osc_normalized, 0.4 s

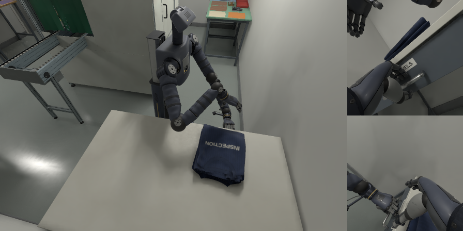R 502 -158 945, 8 3 -100, 94 34 9, 96, tips 15 -13 123, 21 105 124, 4 106 126, -13 107 122, -28 103 103. L 536 -209 723, 22 -80 -56, -15 54 -83, 40, tips 15 -21 124, 21 -76 125, 4 -76 127, -13 -73 122, -27 -75 109. Base. Camera 463 -1022 1767, -26 60 -75, 92 39 -1

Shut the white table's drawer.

[-0.012, 0.045, 0.028, 0.000, 0.000, 0.000, -1.00, 0.000, 0.000, 0.000, 0.000, 0.000, 0.000, 0.000, 0.000, 0.000, 0.000, 0.000, 0.000, 0.000, 0.000, 0.000, -0.038, 0.118, 0.080, 0.000, 0.000, 0.000, 0.21, 0.000, 0.000, 0.000, 0.001, 0.048, 0.001, 0.000, 0.027, -0.009, 0.000, 0.000, 0.000, 0.000, 0.000, 0.000, 0.000, 0.000, 0.000]
